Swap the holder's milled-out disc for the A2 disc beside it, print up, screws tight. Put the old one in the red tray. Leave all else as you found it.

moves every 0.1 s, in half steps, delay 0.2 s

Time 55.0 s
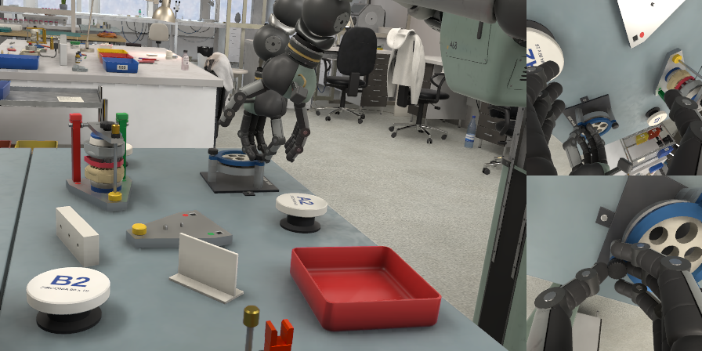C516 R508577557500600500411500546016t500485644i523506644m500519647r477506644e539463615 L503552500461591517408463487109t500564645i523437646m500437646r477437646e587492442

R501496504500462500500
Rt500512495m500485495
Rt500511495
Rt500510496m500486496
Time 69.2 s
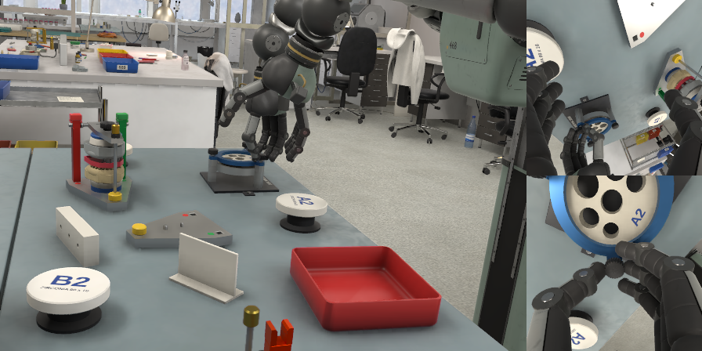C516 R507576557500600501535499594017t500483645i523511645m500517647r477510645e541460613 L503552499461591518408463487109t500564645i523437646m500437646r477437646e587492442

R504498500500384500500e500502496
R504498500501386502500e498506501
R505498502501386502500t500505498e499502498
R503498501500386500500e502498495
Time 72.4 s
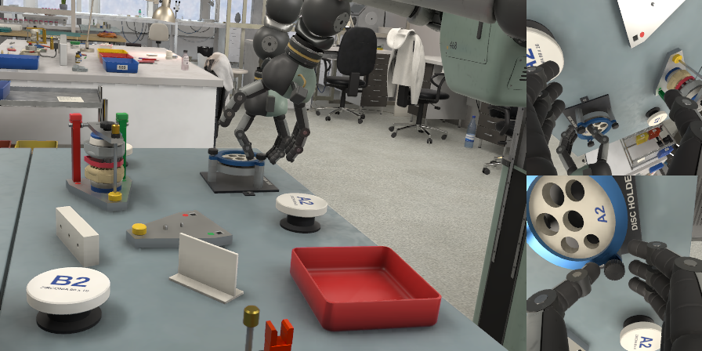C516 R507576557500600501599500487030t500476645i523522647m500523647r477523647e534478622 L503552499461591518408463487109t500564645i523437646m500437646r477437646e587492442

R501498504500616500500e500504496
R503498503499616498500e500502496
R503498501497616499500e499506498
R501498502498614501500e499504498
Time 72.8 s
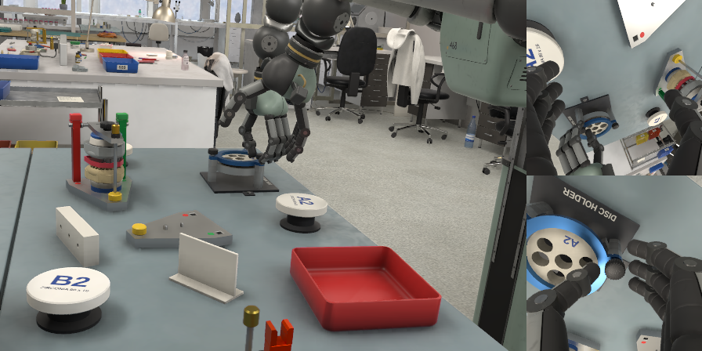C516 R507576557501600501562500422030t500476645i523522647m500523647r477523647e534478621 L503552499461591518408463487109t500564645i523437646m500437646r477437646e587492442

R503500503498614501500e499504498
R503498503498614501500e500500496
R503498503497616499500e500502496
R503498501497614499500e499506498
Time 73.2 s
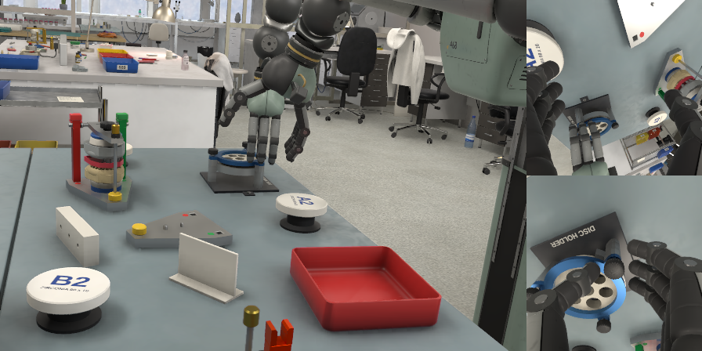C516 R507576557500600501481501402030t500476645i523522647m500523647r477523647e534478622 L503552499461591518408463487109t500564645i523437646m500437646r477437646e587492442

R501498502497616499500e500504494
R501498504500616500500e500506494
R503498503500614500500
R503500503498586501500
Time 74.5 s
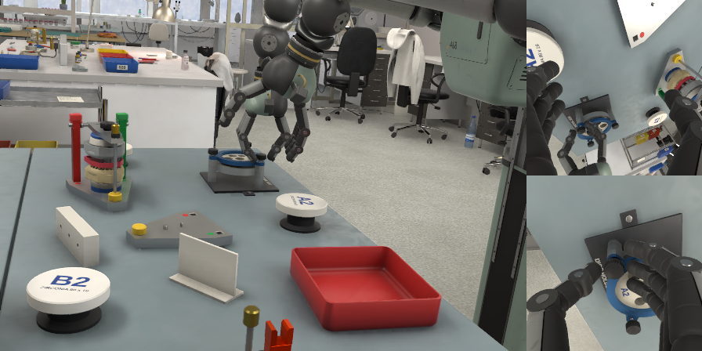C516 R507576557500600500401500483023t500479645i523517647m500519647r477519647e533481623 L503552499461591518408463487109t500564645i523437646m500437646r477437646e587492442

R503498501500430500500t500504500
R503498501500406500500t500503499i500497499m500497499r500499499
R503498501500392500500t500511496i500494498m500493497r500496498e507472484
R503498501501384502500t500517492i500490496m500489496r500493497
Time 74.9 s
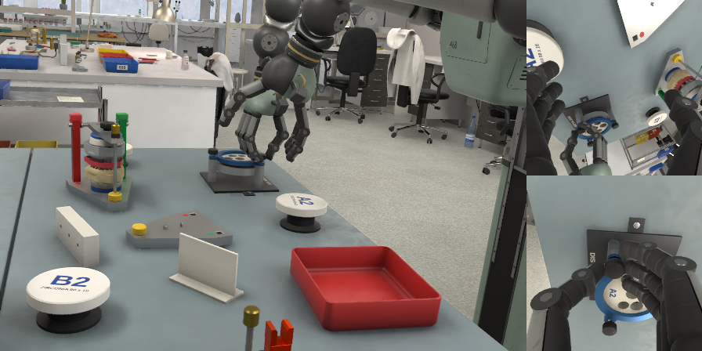C516 R507576557500600500421500438018t500481645i523514647m500517647r477514646e534478622 L503552499461591518408463487109t500564645i523437646m500437646r477437646e587492442

R503496501501384502500t500515493i500493497m500490496
R502496499500384500500t500514494i500495498m500489496
R504496499500386500500t500512495e512468476
R504496499501386502500i500499500
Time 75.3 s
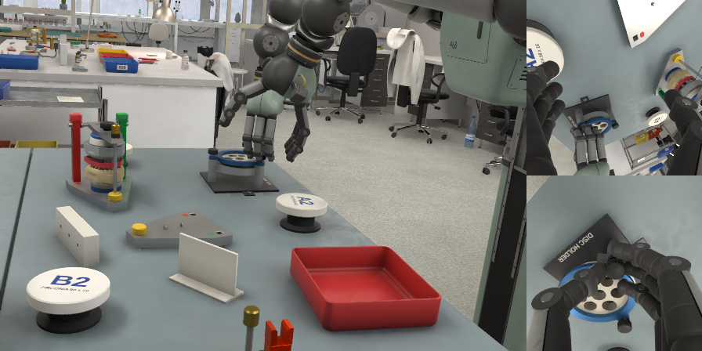C516 R507576557500600500496500400016t500484644i523506643m500517647r477508644e536471620 L503552500461591517408463487109t500564645i523437646m500437646r477437646e587492442

R504496499501384502500t500511496i500500501m500489497
R506496498500384500500i500501501r500501501
R506494498500386500500t500511496m500490497e517470472
R506496498501386502500t500510496i500501500m500491497
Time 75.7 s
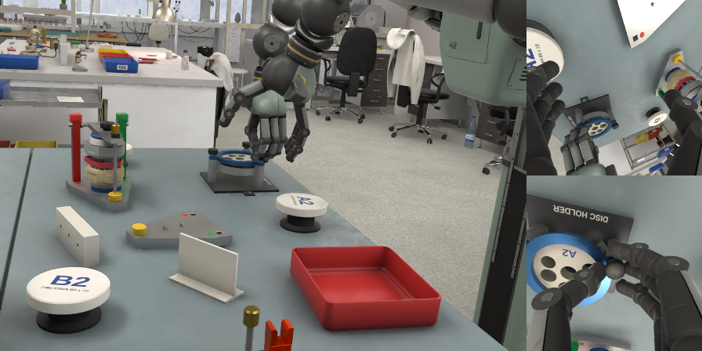C516 R507576557500600501574500433016t500483644i523505644m500517647r477508644e538464616 L503552499461591518408463487109t500564645i523437646m500437646r477437646e587492442

R506496500501384502500t500509496i500502500m500492497r500501500e507490484
R506496500501384502500t500508497r500501500e500502494
R504496500500386500500i500502501m500493498e499504496
R504496500500386500500t500509497e499506496
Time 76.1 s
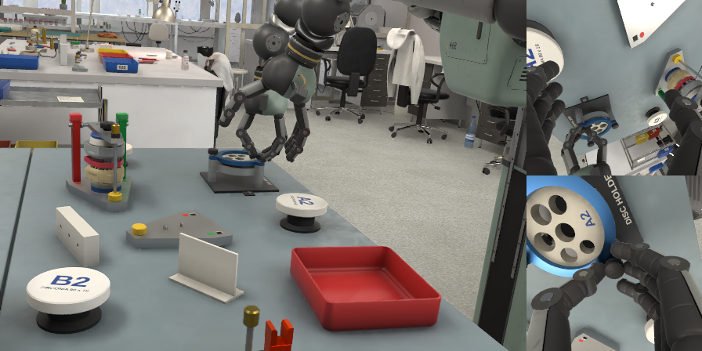C516 R507576557500600501599500513017t500482644i523507644m500517647r477509644e541460613 L503552499461591518408463487109t500564645i523437646m500437646r477437646e587492442

R506496500501384502500e500502496
R506496500501382502500t500510497i500499500m500492498e500502496
R504496500501382502500m500492497e499504496
R504496500500386500500t500509497e499504498
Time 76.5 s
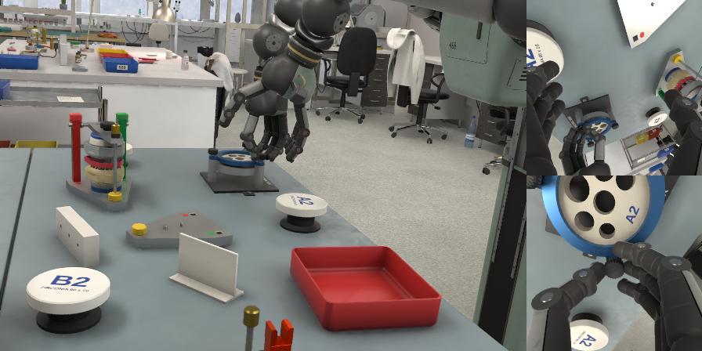C516 R507576557500600501554499584017t500483644i523508645m500517647r477510644e541460613 L503552499461591518408463487109t500564645i523437646m500437646r477437646e587492442

R504498500500386500500t500507497m500492497e499504498
R505498502501382502500t500506498i500501501m500493498r500501501e500502496
R505496502501384502500t500504498e500502496
R503496503500386500500t500504499i500502501m500493498r500502501e499504498
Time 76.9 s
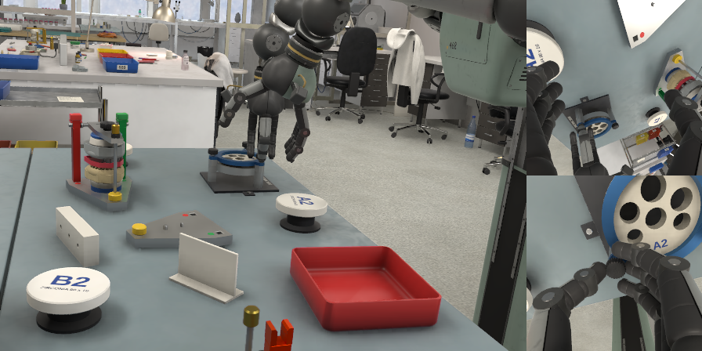C516 R507576557500600501470499595017t500484644i523507645m500518647r477510645e541459612 L503552499461591518408463487109t500564645i523437646m500437646r477437646e587492442

R503496501500384500500t500503499
R503496501500384500500t500502499m500493498
R504498500501392502500i500501500m500494498
R503498501500432500500i500501500r500501500
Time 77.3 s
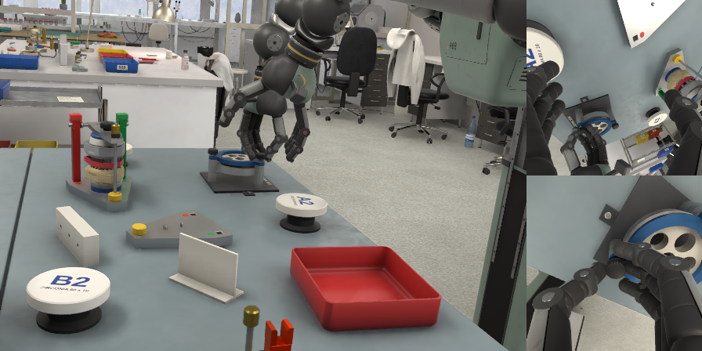C516 R507576557500600501408500540017t500483645i523509646m500518648r477511645e543457610 L503552500461591517408463487109t500564645i523437646m500437646r477437646e587492442

R503498501500476500500
Rm500491497
Rt500504499i500499500
Rt500503499m500493498r500499500
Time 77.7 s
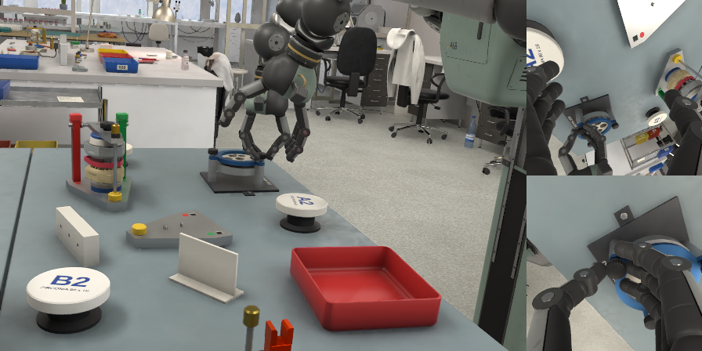C516 R507576557500600501401500510018t500483644i523509646m500518647r477512645e545455608 L503552499461591518408463487109t500564645i523437646m500437646r477437646e587492442

R503500501498502501500t500501500i500499500m500498500
R503500501498506501500t500499500i500501500m500501500r500501500
R501500502500512500500i500502500
R501500502500522500500t500499500m500501500r500502500
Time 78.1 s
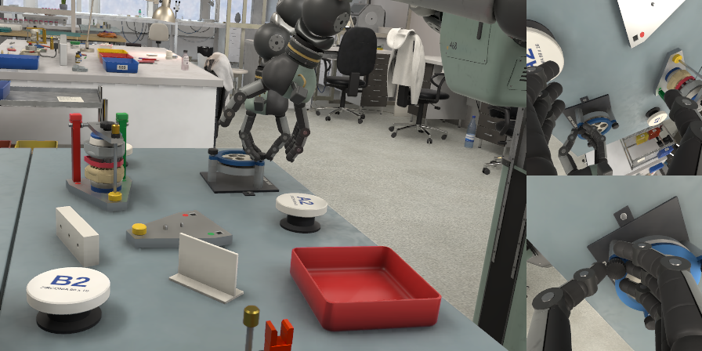C516 R507576557500600500401500514019t500483645i523509646m500520648r477512645e544455609 L503552499461591518408463487109t500564645i523437646m500437646r477437646e587492442

R501498502500546500500t500498500i500502500m500501500r500502500e484524515
R501498504500570500500t500496500i500504500m500503500r500504500e475538529
R502500506499592498500t500494500i500509500m500505499r500508500e469552536
R502500506497608499500i500511501m500503499r500508501
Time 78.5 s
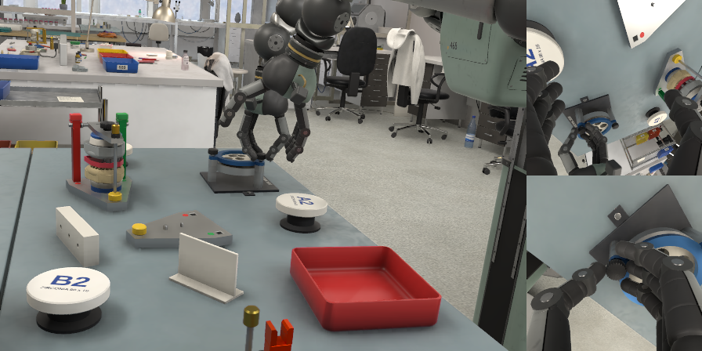C516 R507576556500600501414500552024t500480645i523512646m500521648r477515645e541459612 L503552499461591518408463487109t500564645i523437646m500437646r477437646e587492442

R500500504500614500500m500501499
R501500502500614500500
R503498501500614500500
R503498503498616501500r500501500
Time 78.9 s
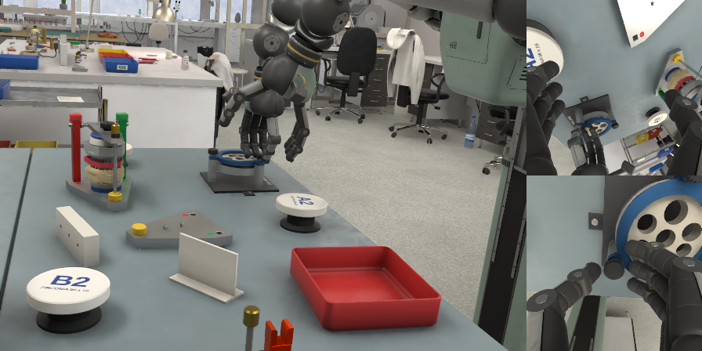C516 R507576557500600500472499596029t500476645i523521647m500523647r477522646e537468618 L503552500461591517408463487109t500564645i523437646m500437646r477437646e587492442

R501500504498616501500i500501500
R501500504497614499500e494526500
R503498501499616498500
R503498501500616500500
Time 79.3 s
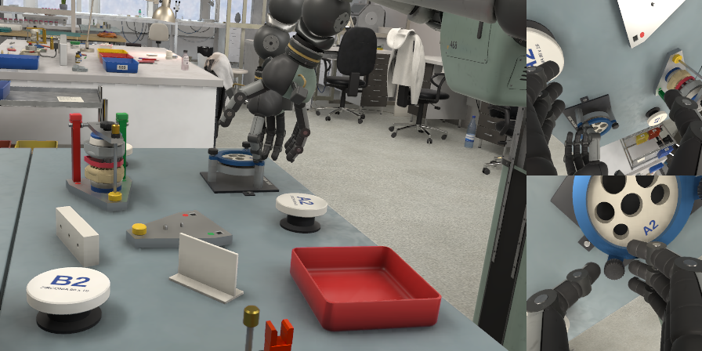C516 R507576557500600500555500584030t500476645i523522647m500523647r477522646e535474621 L503552500461591517408463487109t500564645i523437646m500437646r477437646e587492442

R503500503500614500500e497516499
R501498504498616501500
R501496502498616501500e499508498
R501500504497614499500e501498491
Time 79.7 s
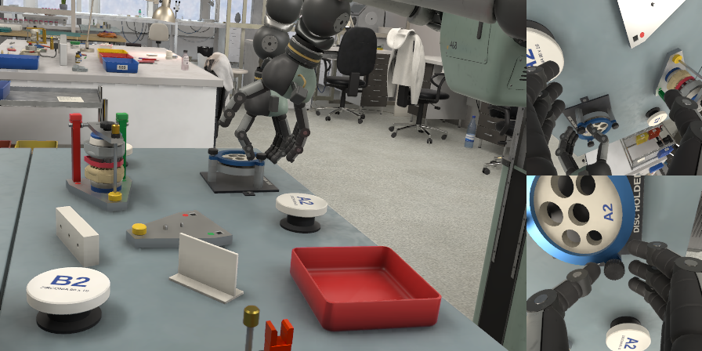C516 R507576557500600501599500511030t500476645i523523647m500523647r477522646e534478622 L503552499461591518408463487109t500564645i523437646m500437646r477437646e587492442

R503498501497614499500e502494493
R503498501498614501500e500502496
R503498503500616500500e500504496
R503498503499614498500e499508498
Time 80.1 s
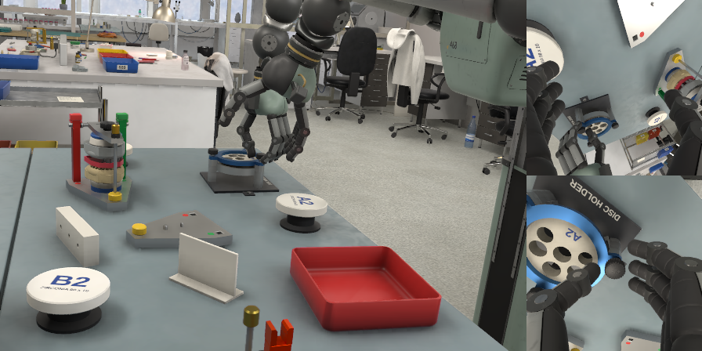C516 R507576557500600501573501432030t500476645i523523647m500523647r477522646e534478622 L503552499461591518408463487109t500564645i523437646m500437646r477437646e587492442

R501498504497616499500e499504498
R501500504498614501500e500500500
R503498501498616501500e500500496
R503498501497618499500e500502496
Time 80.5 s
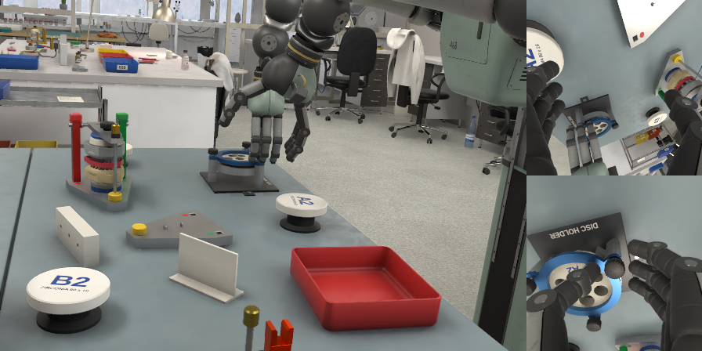C516 R507576557500600501485501401030t500476645i523523647m500523647r477522646e534478622 L503552499461591518408463487109t500564645i523437646m500437646r477437646e587492442

R503498501497614499500e499508498
R501498504498616501500e500504494
R503500503500618500500e499506498
R503498503497608499500
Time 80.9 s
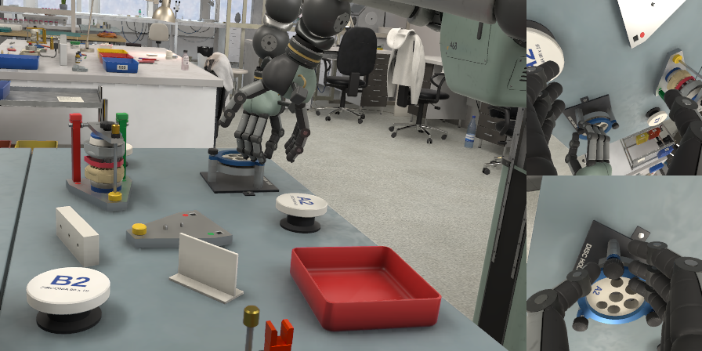C516 R507576557500600500421500439030t500476645i523523647m500523647r477522646e534478622 L503552499461591518408463487109t500564645i523437646m500437646r477437646e587492442

R503498503498566501500
R501498504500524500500
hold
hold
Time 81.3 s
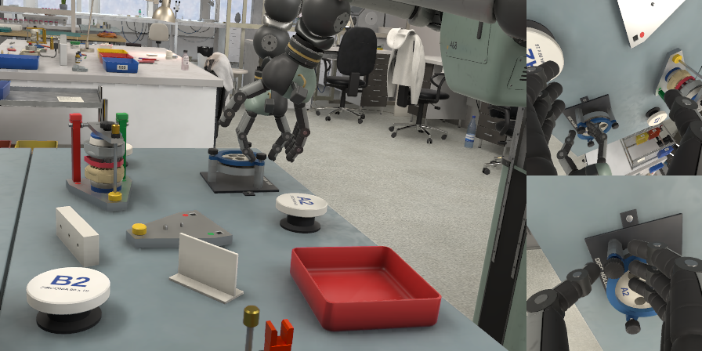C516 R507576557500600500401500486030t500476645i523523647m500523647r477522646e533481623 L503552500461591517408463487109t500564645i523437646m500437646r477437646e587492442

R503498501500496500500t500501500i500498500m500498500r500499500
R503498501500494500500t500504500i500495500m500495500r500496500
R503498503500488500500i500495500
R503498503500478500500t500504500i500495500m500495500r500496500
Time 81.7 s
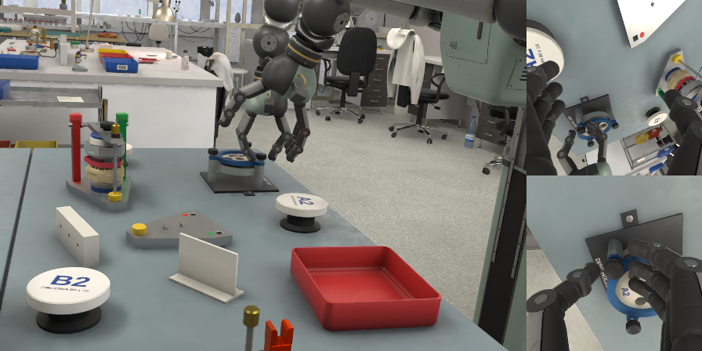C516 R507576557500600501401500484027t500477645i523521647m500522647r477521646e533481623 L503552499461591518408463487109t500564645i523437646m500437646r477437646e587492442

R501498502500456500500t500504500i500495500m500495500r500495500
R503498501500430500500t500504500e505480490
R503496501500408500500t500504499i500498499m500498499r500499499
R503496501501392502500t500514494i500493497m500492497r500494498
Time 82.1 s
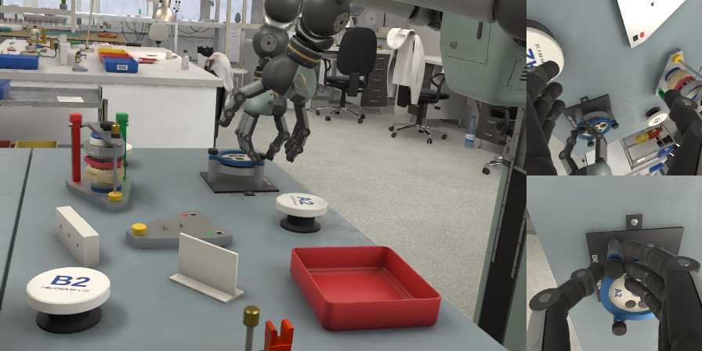C516 R507576557501600501412501453019t500481645i523515647m500517647r477516646e534478622 L503552499461591517408463487109t500564645i523437646m500437646r477437646e587492442

R503498501501386502500t500522489i500489495m500487495r500490496e508472486
R503498501500382500500t500520490i500491496
R502496499500384500500t500518492i500494498m500485495
R503496497500384500500t500515494i500498500m500483494e512468480
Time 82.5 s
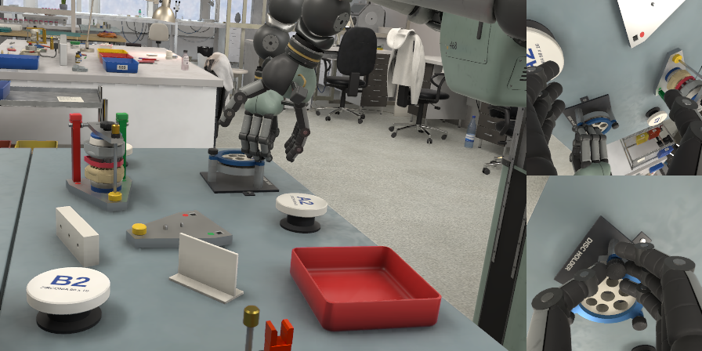C516 R507576557500600501475501403015t500486643i523506643m500519647r477508643e535472620 L503552500461591517408463487109t500564645i523437646m500437646r477437646e587492442

R503496497500384500500t500513495r500500501
R505496496500384500500t500512495i500501501m500484494r500501501
R507496495500386500500t500511496i500502501m500485495r500502501e516470475
R507496497500384500500t500510496m500487496r500502501e517468472
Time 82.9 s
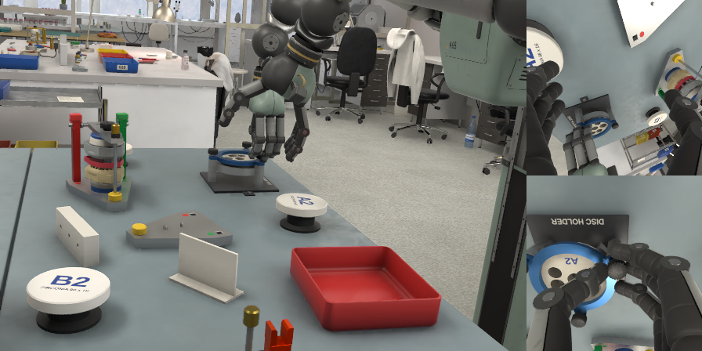C516 R507576557500600501558501419016t500485643i523505643m500518647r477507643e538465616 L503552500461591518408463487109t500564645i523437646m500437646r477437646e587492442

R507496497501382502500t500508497i500503501m500488496r500503501e512482480
R506498498501384502500t500508497i500503501m500489496r500503501e506494487
R504498500500384500500t500506498m500491497e502500493
R503498503500386500500i500502501m500490496r500502501e499504496
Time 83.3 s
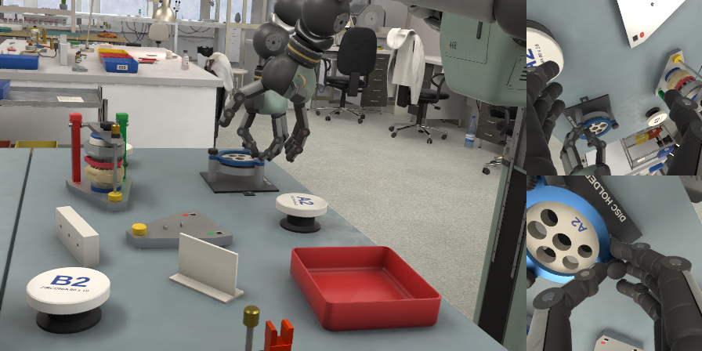C516 R507576557500600501600500493016t500485644i523507644m500518647r477509644e541460613 L503552499461591518408463487109t500564645i523437646m500437646r477437646e587492442

R501500504500384500500t500505498e498506501
R501500504501384502500t500506498i500500501m500488496e499504498
R503498501501384502500e499504498
R503498503501384502500t500509497m500492498e500502496
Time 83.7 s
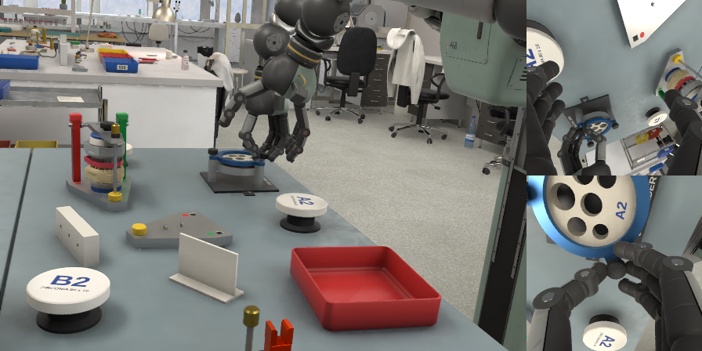C516 R507576557500600501570500571016t500484644i523509645m500518647r477511645e541460613 L503552499461591517408463487109t500564645i523437646m500437646r477437646e587492442

R501498504500384500500r500499500e500502496
R501498502500386500500e499504496
R501498502501384502500t500507498r500500501e499504496
R501498502501384502500t500505498i500501500m500492498r500501500e500502496
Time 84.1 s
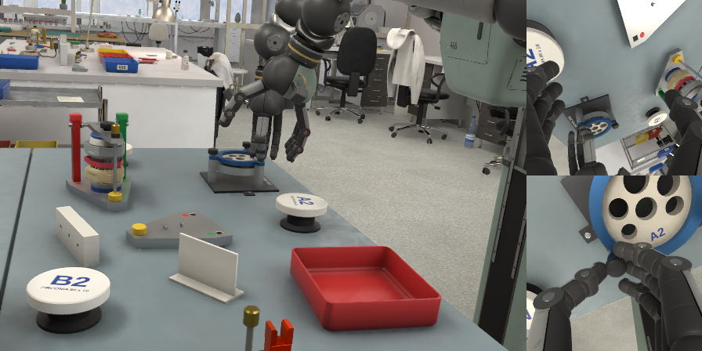C516 R507576557500600500491500600016t500485644i523508645m500519647r477510645e541460613 L503552499461591518408463487109t500564645i523437646m500437646r477437646e587492442

R501498502501382502500t500504499e500502496
R501496502501384502500t500503499i500502500m500493498r500502500
R500496500500386500500t500502499i500502501
R501498497500392500500
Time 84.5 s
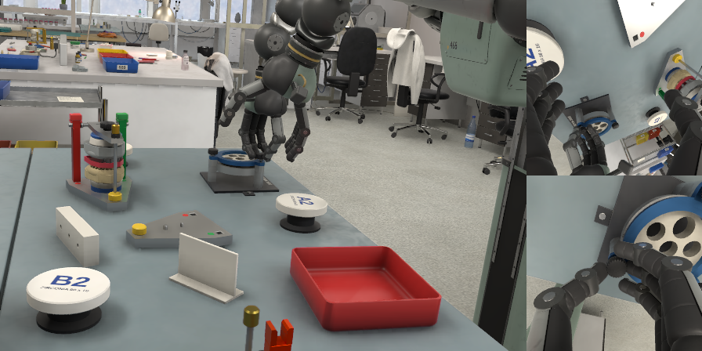C516 R507576557500600501418500557017t500484644i523509645m500519648r477511645e542458612 L503552500461591517408463487109t500564645i523437646m500437646r477437646e587492442

R501498497498432501500
R504498499498474501500t500504498m500493498
Rt500505498i500499499
Rm500492497r500499500
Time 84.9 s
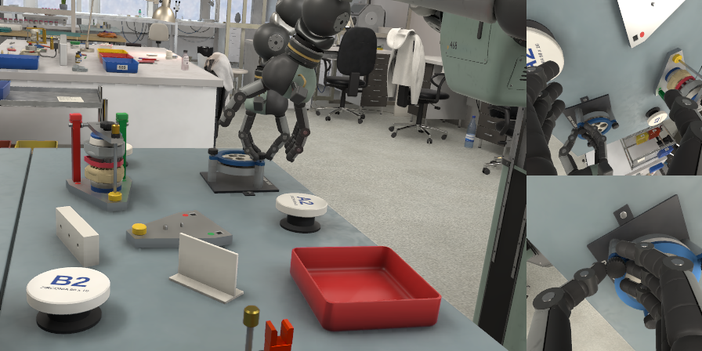C516 R507576557500600500400500509017t500484644i523511646m500519647r477512645e544455609 L503552500461591518408463487109t500564645i523437646m500437646r477437646e587492442

Rt500506498
R503496497i500499500m500491498
R501494497t500507498
Rr500499500
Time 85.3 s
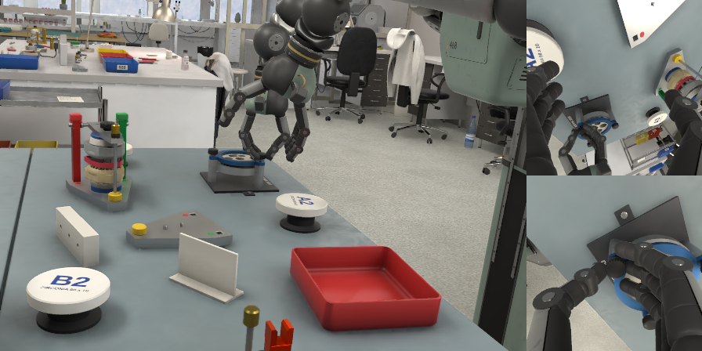C516 R507576557500600500400500509017t500484644i523510645m500519647r477512645e544455609 L503552500461591517408463487109t500564645i523437646m500437646r477437646e587492442

Rm500490497
Rt500505498m500491497
Rt500504498i500501500m500492497r500501500
Rt500502500i500502501m500493498r500502501
R503494497
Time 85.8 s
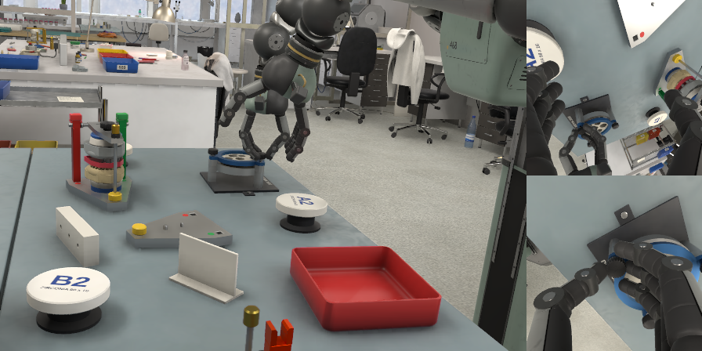C516 R507576557500600500400500509017t500484645i523509645m500518648r477511645e544455609 L503552500461591517408463487109t500564645i523437646m500437646r477437646e587492442

hold
Rt500503499m500494498r500501500
Rt500502499i500501500r500501500
Rm500495498
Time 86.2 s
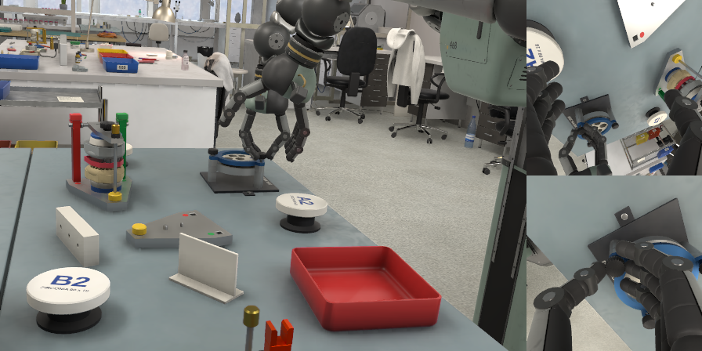C516 R507575556500600500400500509018t500483645i523511646m500518648r477513646e544454608 L503552499461591518408463487109t500564645i523437646m500437646r477437646e587492442

Ri500501500r500501500
Rt500502499i500501500m500496499r500501500
hold
Rt500504499m500495499
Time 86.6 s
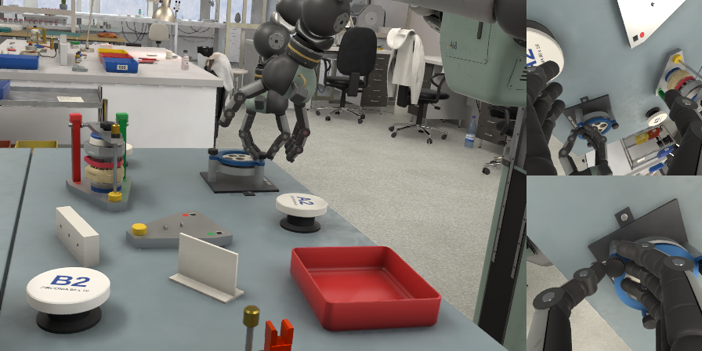C516 R507575557500600500400500509018t500482645i523512646m500518647r477514646e544454609 L503552499461591517408463487109t500564645i523437646m500437646r477437646e587492442

R501496504i500499500r500499500
hold
hold
R503498501
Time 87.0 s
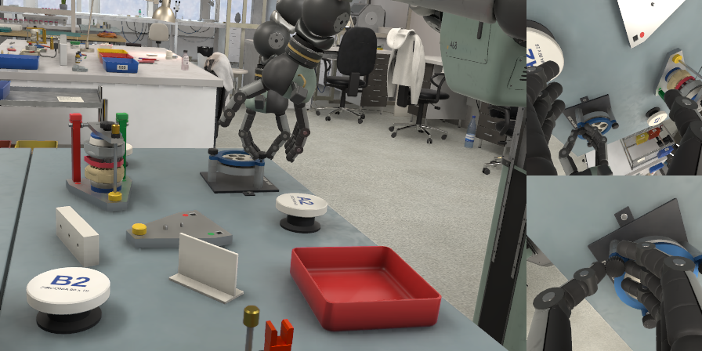C516 R507575557500600500400500509018t500483645i523512646m500518648r477513646e544454609 L503552499461591518408463487109t500564645i523437646m500437646r477437646e587492442

hold
Rt500503499i500501500r500501500
Rt500501499m500497499
R501502504500504500500t500499500i500499500m500499500r500499500
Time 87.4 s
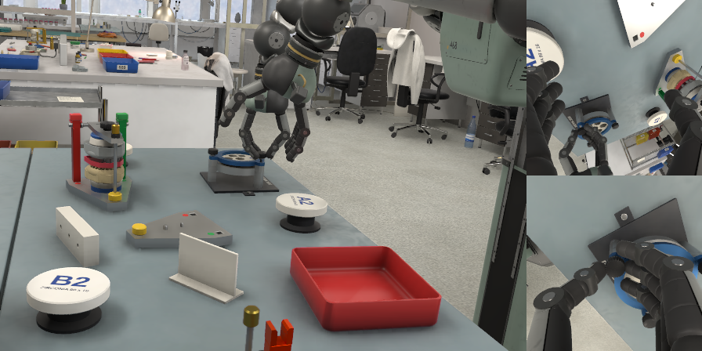C516 R507575557500600500400500509018t500483645i523511646m500518648r477513646e544454609 L503552499461591518408463487109t500564645i523437646m500437646r477437646e587492442

R501504504500510500500i500501500m500501500r500501500
R501504504500516500500
R501502502500532500500t500499500i500502500m500502500r500502500
R503502501500556500500t500498500i500502500r500502500e481530518
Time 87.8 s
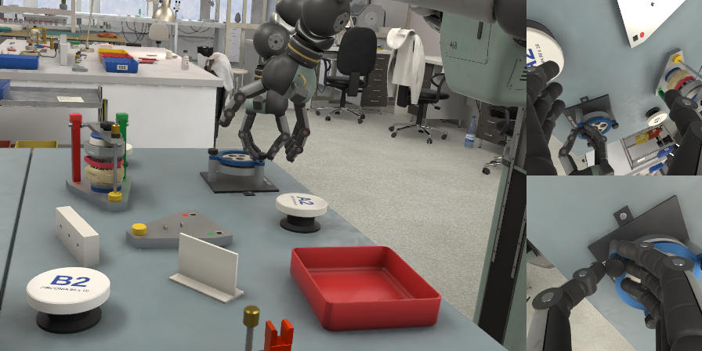C516 R507576557500600500401500516020t500482645i523512646m500519648r477514646e544455609 L503552499461591518408463487109t500564645i523437646m500437646r477437646e587492442

R501500504500582500500t500495500i500506500m500505500r500505500e471548535
R500500506500602500500t500494500i500509500m500505499r500507500
R500500504500612500500m500503499
R503498501498614501500i500506500m500500499r500505500
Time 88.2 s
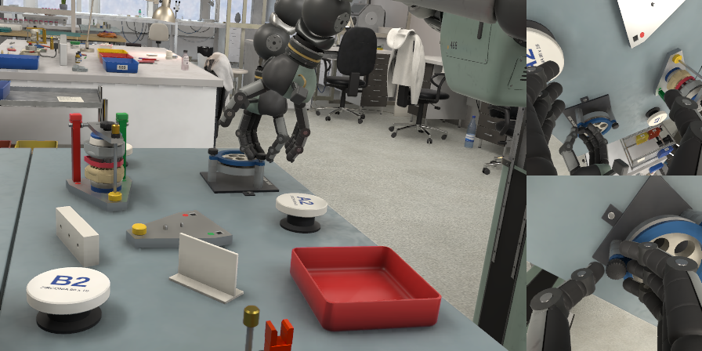C516 R507576557500600500426500567027t500478645i523517646m500523648r477518646e539463615 L503552499461591518408463487109t500564645i523437646m500437646r477437646e587492442

R504498500498616501500
R503498503500614500500
R501500504499616498500
R501500504497614499500
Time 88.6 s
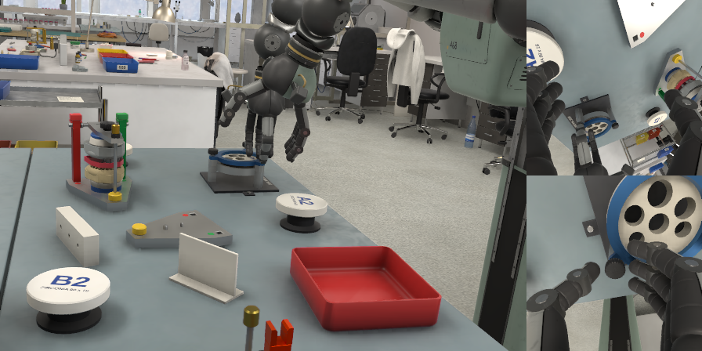C516 R507576557499600501504499600031t500475645i523523646m500523647r477523646e536470619 L503552499461591518408463487109t500564645i523437646m500437646r477437646e587492442

R501498504498616501500e493526505
R503498503500616500500
R503498501500614500500
R503500501497616499500e497516499
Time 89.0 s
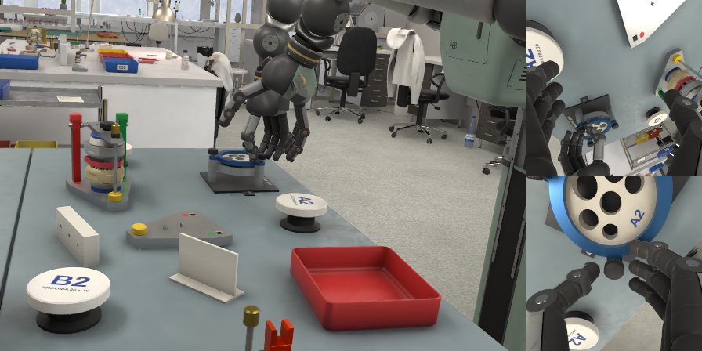C516 R507576557500600501578500562031t500475645i523523646m500523647r477523646e534476621 L503552500461591517408463487109t500564645i523437646m500437646r477437646e587492442

R501500502498614501500e499506498
R501498504498616501500e500504494
R503498503497616499500e500500496
R503498501497616499500e501500491
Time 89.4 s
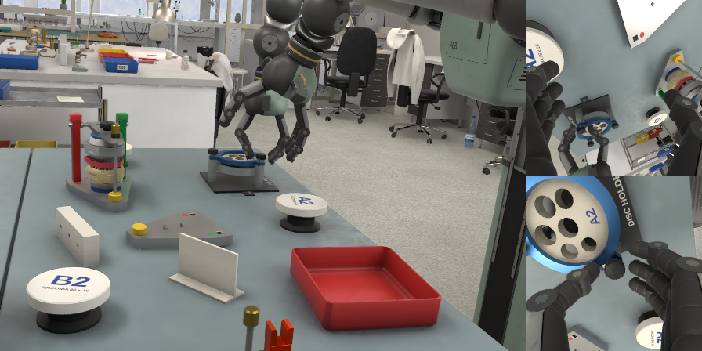C516 R507576557500600501598501480031t500475645i523523646m500523647r477523646e534478622 L503552499461591518408463487109t500564645i523437646m500437646r477437646e587492442

R501498502500616500500e500506494
R501498504500616500500e500502496
R503498503497614499500e499504498
R503498501497616499500e500502500
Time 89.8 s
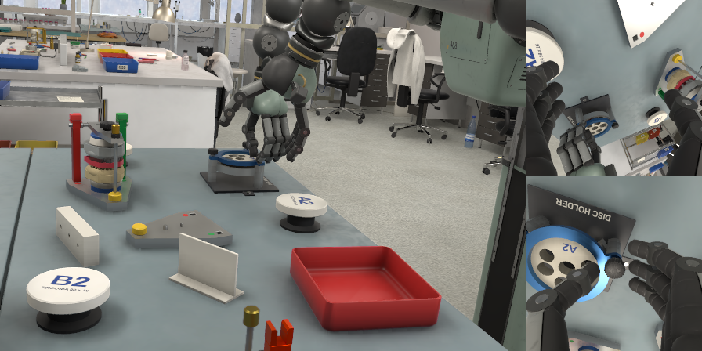C516 R507576557500600501548501412031t500475645i523523646m500523647r477523646e534478621 L503552499461591518408463487109t500564645i523437646m500437646r477437646e587492442

R503498503498616501500e500502500
R503498503498616501500e499506498
R503498501497616499500e500500496
R501500502497616499500
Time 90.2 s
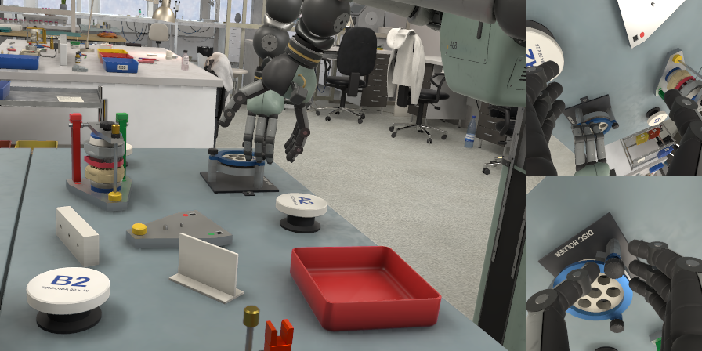C516 R507576557500600501464501407031t500475645i523523646m500523647r477523646e534478622 L503552499461591518408463487109t500564645i523437646m500437646r477437646e587492442

R501498504498614501500e499510496
R501500504498614501500e499506498
R503498501500590500500
R503498503499544498500
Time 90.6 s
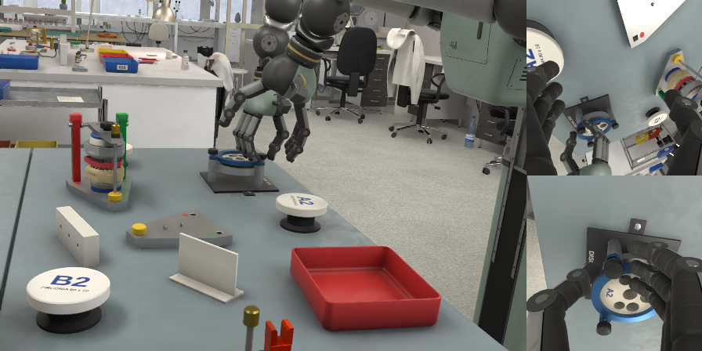C516 R507576557500600500405500467031t500475645i523523646m500523647r477523646e534479623 L503552499461591518408463487109t500564645i523437646m500437646r477437646e587492442

hold
hold
hold
R503498501501498502500t500505500i500497501m500496500r500497501
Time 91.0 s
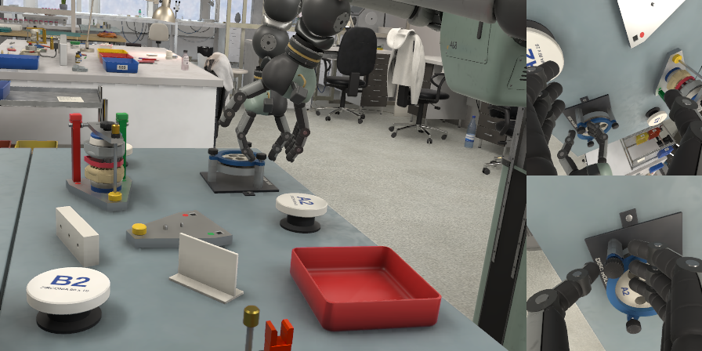C516 R507576557500600500401500486031t500475645i523523646m500523647r477523646e533481623 L503552499461591518408463487109t500564645i523437646m500437646r477437646e587492442

R503498501501494502500t500506500i500494501m500492500r500494501
R503498501500488500500t500506499i500491500r500491500
R503498501500478500500t500506500i500494500m500494500r500494500
R503498501500454500500t500506500i500494500m500498500r500494500
R503498503500430500500t500506498i500498499m500496499r500497499e504480494
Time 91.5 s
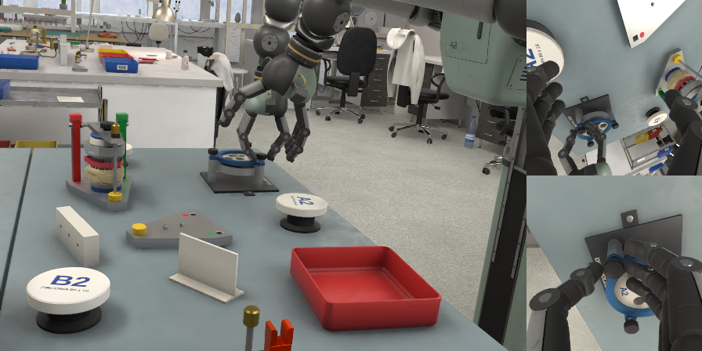C516 R507576557500600501402500480020t500480645i523517647m500517647r477517647e534480622 L503552499461591518408463487109t500564645i523437646m500437646r477437646e587492442

R503498503500406500500t500517492i500492496m500489495r500492496
R503498501500392500500t500524487i500489494m500484493r500489494
R502496499500386500500t500520490i500492496m500484494r500492496e509470484
R502496499500384500500i500495499m500482494r500495499
